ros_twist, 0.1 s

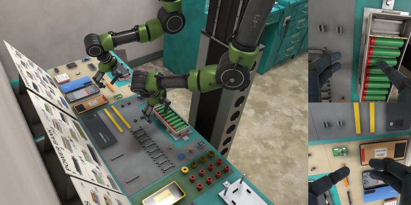R 322 -314 891, 14 -1 -99, 99 1 14, 33, tips 0 -26 130, 12 24 131, -12 24 131. L 210 -51 849, -5 -1 -100, -100 1 5, 73, tips 0 46 145, 12 -44 147, -12 -44 147. Base. Camera 695 623 1670, -42 -61 -67, -83 56 2

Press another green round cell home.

right_twist: {linear: {x: 0.002, y: -0.003, z: -0.002}, angular: {x: 0.00, y: 0.00, z: 0.00}}
right_gripper: {position: 0.033}
right_thumb: {thumb_x: 0.000, thumb_y: 0.000, thumb_z: 0.000}
right_index: {index_x: 0.000, index_y: 0.000, index_z: 0.000}
right_middle: {middle_x: 0.000, middle_y: 0.000, middle_z: 0.000}
left_twist: {linear: {x: -0.008, y: 0.009, z: 0.036}, angular: {x: 0.00, y: 0.00, z: 0.00}}
left_gripper: {position: 0.072}
left_thumb: {thumb_x: 0.000, thumb_y: 0.000, thumb_z: 0.000}
left_index: {index_x: 0.000, index_y: 0.000, index_z: 0.000}
left_middle: {middle_x: 0.000, middle_y: 0.000, middle_z: 0.000}
cmd_vel: {linear: {x: 0.000, y: 0.000}, angular: {z: 0.00}}
